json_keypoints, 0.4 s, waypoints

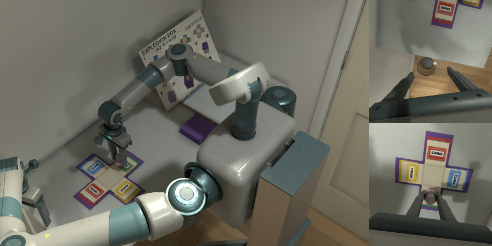R 542 77 62, -1 0 -100, 100 1 -1, 42. L 555 467 119, -1 0 -100, -94 -35 0, 110. Base. Camera -356 746 1431, 44 -52 -73, -77 -64 0
{"right": {"points": [543.6, 77.2, 182.0, 511.6, 76.4, 62.3, 573.2, 76.9, 61.7]}, "left": {"points": [555.7, 466.9, 239.3, 494.0, 444.7, 119.6, 616.0, 489.6, 119.0]}, "base": [0.0, 0.0, 0.000]}

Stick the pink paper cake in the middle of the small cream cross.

{"right": {"points": [543.9, 139.5, 165.1, 516.1, 139.6, 45.1, 571.1, 140.1, 45.0]}, "left": {"points": [555.6, 467.0, 239.4, 494.0, 444.6, 119.7, 616.0, 489.5, 119.1]}, "base": [0.1, 0.1, 0.000]}
